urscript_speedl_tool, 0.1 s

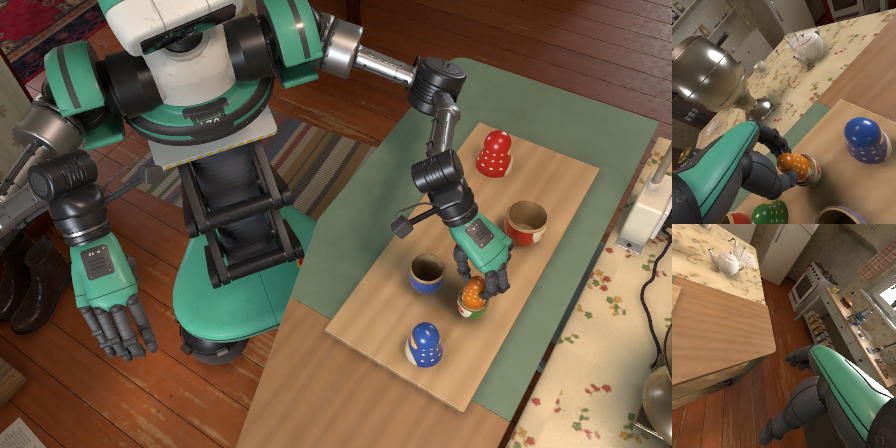R -334 738 411, 0 100 0, 35 0 -93, 96, tips 15 -12 123, 21 106 124, 4 106 125, -13 107 122, -28 104 102. L 174 890 527, 5 100 -1, -68 4 73, 22, tips 17 -29 124, 23 -67 125, 6 -65 125, -10 -43 56, -22 -42 51. Camera 1774, -6 80 60, 100 7 0

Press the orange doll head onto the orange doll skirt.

speedl(in_tool([0.000, 0.000, 0.000, 0.00, 0.00, 0.00]), a=5) # right
rq_move(0) # right
set_thumb([0.000, 0.000, 0.000]) # right
set_index([0.000, 0.000, 0.000]) # right
set_middle([0.000, 0.000, 0.000]) # right
set_ring([0.000, 0.000, 0.000]) # right
set_little([0.000, 0.000, 0.000]) # right
speedl(in_tool([0.004, 0.009, 0.043, 0.00, 0.00, 0.00]), a=5) # left
rq_move(237) # left
set_thumb([0.000, 0.000, 0.000]) # left
set_index([0.000, 0.000, 0.000]) # left
set_middle([0.000, 0.000, 0.000]) # left
set_ring([0.000, 0.000, 0.000]) # left
set_little([0.000, 0.000, 0.000]) # left
